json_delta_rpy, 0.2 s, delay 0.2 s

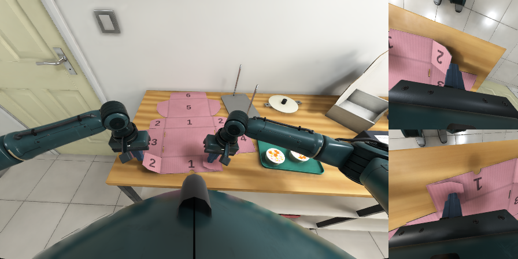R 403 -64 21, -2 29 -96, -5 96 29, 0. L 390 198 59, 1 -4 -100, -5 100 -4, 0. Base. Head 0 49. Camera 105 1 535, 66 0 -75, 0 -100 0

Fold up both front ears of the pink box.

{"left": {"position": {"x": 1.4, "y": -37.7, "z": -9.2}, "rotation": {"roll": -5.3, "pitch": 0.1, "yaw": 0.1}}}
